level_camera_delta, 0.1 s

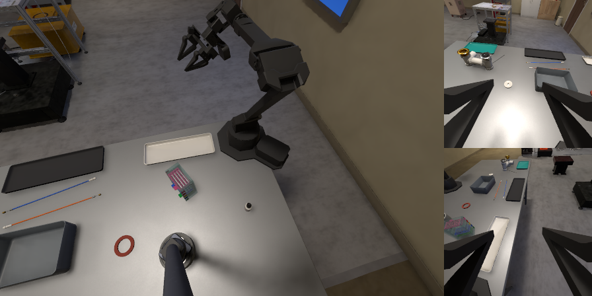R -126 380 567, -71 60 -37, -45 1 89, 66. L -696 371 -246, -25 54 81, 95 -2 31, 66. Camera 653, 0 85 52, 100 0 0

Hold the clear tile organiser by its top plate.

R476513471503474496500 L500500500500500500500
